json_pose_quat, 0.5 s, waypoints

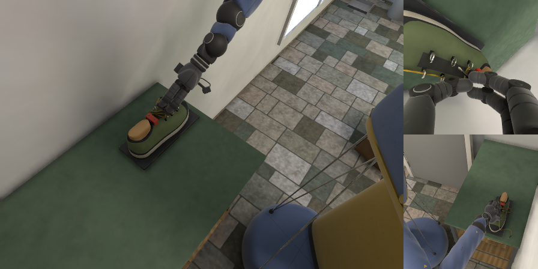R 700 -296 137, 60 50 -62, -7 81 59, 0, tips 0 -8 158, 15 5 160, -15 4 160. Base. Camera 585 218 792, -2 -54 -84, -100 -4 5
{"arm": {"position": [0.700, -0.296, 0.137], "rotation": [0.311, 0.068, 0.898, 0.305], "gripper": 0.000, "thumb": [0.000, -0.008, 0.158], "index": [0.015, 0.005, 0.160], "middle": [-0.015, 0.004, 0.160]}, "base": [0.000, 0.000, 0.000]}

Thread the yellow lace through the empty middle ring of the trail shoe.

{"arm": {"position": [0.691, -0.301, 0.126], "rotation": [0.331, 0.074, 0.902, 0.269], "thumb": [0.000, -0.006, 0.157], "index": [0.015, 0.003, 0.159], "middle": [-0.015, 0.002, 0.159]}}
